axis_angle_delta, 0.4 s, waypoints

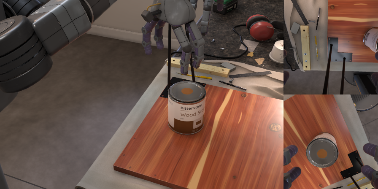R 535 257 261, 0 0 -100, -91 42 0, 115, tips 22 -67 176, 22 67 176, -22 67 176, -22 -67 176. L 561 484 279, 0 0 -100, 0 -100 0, 151, tips 22 88 176, 22 -88 176, -22 -88 176, -22 88 176. Camera 838 -586 788, -34 73 -59, 91 40 -3

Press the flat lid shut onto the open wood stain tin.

done
